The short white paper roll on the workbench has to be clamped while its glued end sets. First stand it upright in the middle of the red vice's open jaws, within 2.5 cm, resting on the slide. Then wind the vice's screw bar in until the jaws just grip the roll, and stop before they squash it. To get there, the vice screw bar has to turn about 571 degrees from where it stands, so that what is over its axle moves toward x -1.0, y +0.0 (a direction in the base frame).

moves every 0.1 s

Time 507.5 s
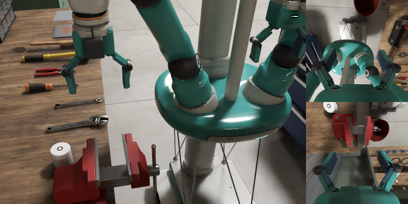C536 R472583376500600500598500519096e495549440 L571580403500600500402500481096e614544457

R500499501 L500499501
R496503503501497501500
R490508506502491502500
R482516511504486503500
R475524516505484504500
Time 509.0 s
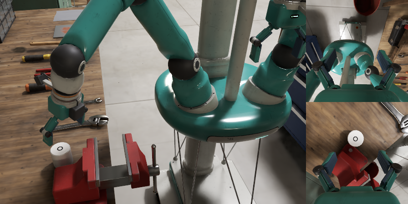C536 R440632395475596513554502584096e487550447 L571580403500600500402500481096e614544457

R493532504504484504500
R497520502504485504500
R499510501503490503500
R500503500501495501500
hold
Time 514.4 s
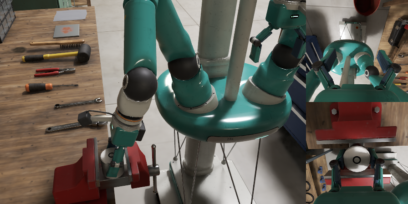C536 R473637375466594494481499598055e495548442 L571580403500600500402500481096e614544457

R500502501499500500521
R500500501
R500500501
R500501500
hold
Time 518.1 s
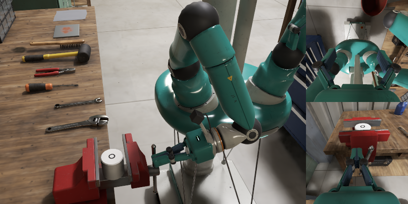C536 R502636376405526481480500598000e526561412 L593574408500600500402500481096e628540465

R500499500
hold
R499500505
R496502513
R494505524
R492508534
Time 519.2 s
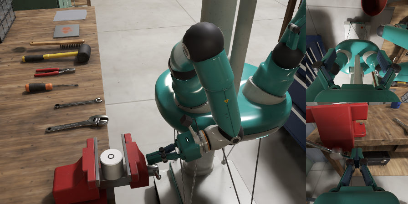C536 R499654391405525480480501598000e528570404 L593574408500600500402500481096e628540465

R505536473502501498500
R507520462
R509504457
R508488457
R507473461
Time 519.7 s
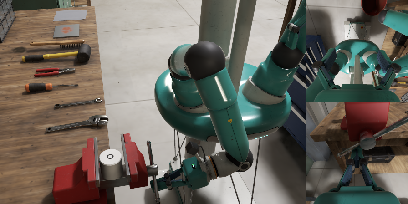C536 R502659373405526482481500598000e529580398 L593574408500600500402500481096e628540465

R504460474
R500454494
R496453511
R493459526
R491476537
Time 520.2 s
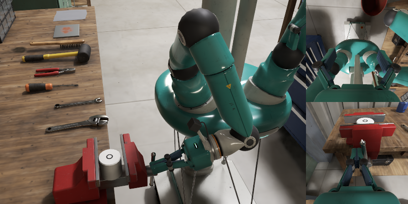C536 R501640374406527481480500598000e525564409 L593574407500600500402500481096e628540465

R490492543
R490508543
R490523541
R494535527
R498543510
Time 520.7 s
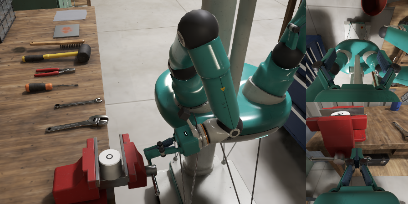C536 R497648392405525480479501598000e525565409 L593574408500600500402500481096e628540465

R501543492
R504541478
R507527466
R509511457
R508495458
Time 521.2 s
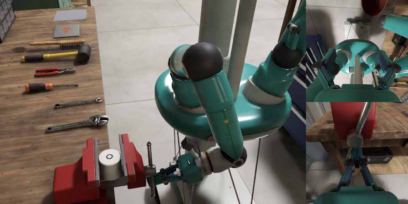C536 R499661379405525483482499598000e528580398 L593574408500600500402500481096e628540465

R508483460
R505478470
R502481484
R501487495
hold
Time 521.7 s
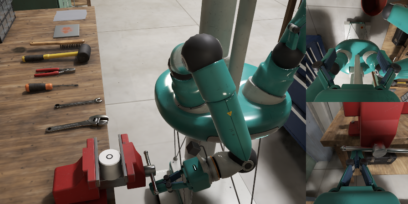C536 R501653368405526482481500598000e527576401 L593574408500600500402500481096e628540465

hold
hold
hold
R504502501
R510505502
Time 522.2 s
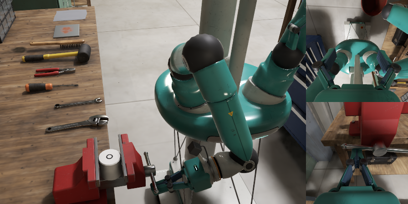C536 R502654368405526481481500598000e528576401 L593574408500600500402500481096e628540465

R522505504
R532504506500500500540
R535501508500500500540
R532499507500500500540
R525499506500500500540
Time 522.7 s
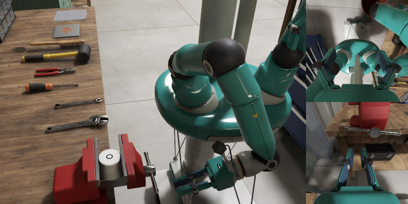C536 R518655371405526481480500598024e540578400 L593574408500600500402500481096e628540465

R518499504500501500540
R510499503500501500540
R503499501500500500540
R500499500500500500537
hold
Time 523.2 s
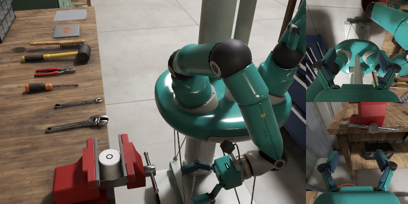C536 R522656372405526482481500598094e544579401 L593574408500600500402500481096e628540465

hold
hold
hold
hold
hold
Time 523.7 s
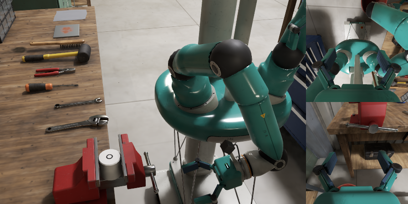C536 R522656372405526482481500598096e544579401 L593574408500600500402500481096e628540465

hold
hold
hold
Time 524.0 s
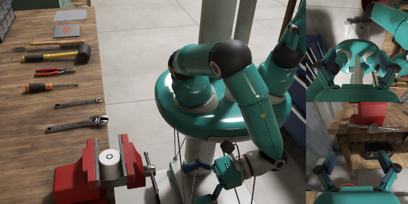C536 R522656372405526482481500598096e544579401 L593574408500600500402500481096e628540465

hold
hold
hold
hold
hold
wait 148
done
